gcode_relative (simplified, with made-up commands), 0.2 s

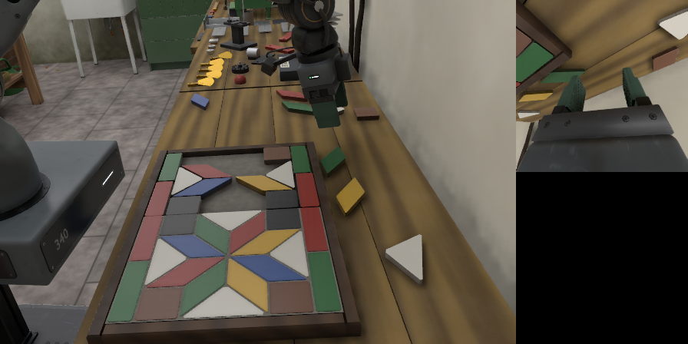R 576 218 57, 24 6 -97, 23 97 11, 61. Camera 541 -528 365, -12 86 -50, 99 10 -6

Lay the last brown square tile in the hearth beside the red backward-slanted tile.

G91 G1 X26.2 Y39.3 Z-0.6 A-2.0 B-2.1 C5.0 S60.9
